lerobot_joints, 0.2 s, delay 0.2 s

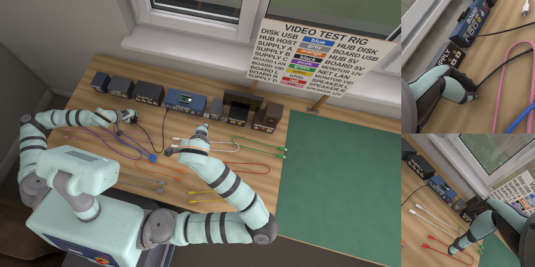R joints 110 102 -38 128 142 -118 98, 433 -270 1054, 0 0 -100, 100 0 0, 81, tips 13 -10 103, 18 89 104, 3 90 105. L joints 82 62 -60 121 75 -82 81, 552 106 773, 0 0 -100, -91 41 0, 7, tips 13 -28 105, 20 -46 106, 6 -48 105. Torso joints 90. Base. Camera 174 -351 1792, 36 11 -93, 26 -97 -1
{"right_j1.pos": 109.7, "right_j2.pos": 102.4, "right_j3.pos": -38.1, "right_j4.pos": 128.3, "right_j5.pos": 142.1, "right_j6.pos": -117.9, "right_j7.pos": 97.8, "right_grip.pos": 100, "right_thumb_x.pos": 12.6, "right_thumb_y.pos": -10.4, "right_thumb_z.pos": 103.3, "right_index_x.pos": 17.8, "right_index_y.pos": 89.0, "right_index_z.pos": 104.3, "right_middle_x.pos": 3.4, "right_middle_y.pos": 89.6, "right_middle_z.pos": 105.3, "left_j1.pos": 81.8, "left_j2.pos": 62.5, "left_j3.pos": -60.1, "left_j4.pos": 121.4, "left_j5.pos": 75.2, "left_j6.pos": -82.5, "left_j7.pos": 80.6, "left_grip.pos": 9, "left_thumb_x.pos": 12.6, "left_thumb_y.pos": -27.6, "left_thumb_z.pos": 104.9, "left_index_x.pos": 20.3, "left_index_y.pos": -46.5, "left_index_z.pos": 105.5, "left_middle_x.pos": 5.6, "left_middle_y.pos": -48.4, "left_middle_z.pos": 105.3, "t1.pos": 90.4, "forward.pos": 0.0, "left.pos": 0.0, "turn_left.pos": 0.0}

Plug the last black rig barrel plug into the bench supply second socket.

{"right_j1.pos": 109.8, "right_j2.pos": 102.5, "right_j3.pos": -38.1, "right_j4.pos": 128.3, "right_j5.pos": 142.2, "right_j6.pos": -117.9, "right_j7.pos": 97.8, "right_grip.pos": 100, "right_thumb_x.pos": 12.6, "right_thumb_y.pos": -10.3, "right_thumb_z.pos": 103.3, "right_index_x.pos": 17.8, "right_index_y.pos": 89.0, "right_index_z.pos": 104.3, "right_middle_x.pos": 3.4, "right_middle_y.pos": 89.6, "right_middle_z.pos": 105.3, "left_j1.pos": 83.6, "left_j2.pos": 63.3, "left_j3.pos": -59.3, "left_j4.pos": 121.7, "left_j5.pos": 78.1, "left_j6.pos": -83.1, "left_j7.pos": 79.7, "left_grip.pos": 0, "left_thumb_x.pos": 14.5, "left_thumb_y.pos": -50.1, "left_thumb_z.pos": 96.8, "left_index_x.pos": 17.7, "left_index_y.pos": -37.7, "left_index_z.pos": 101.3, "left_middle_x.pos": 4.6, "left_middle_y.pos": -39.0, "left_middle_z.pos": 101.4, "t1.pos": 90.4, "forward.pos": 0.2, "left.pos": 0.0, "turn_left.pos": 0.0}
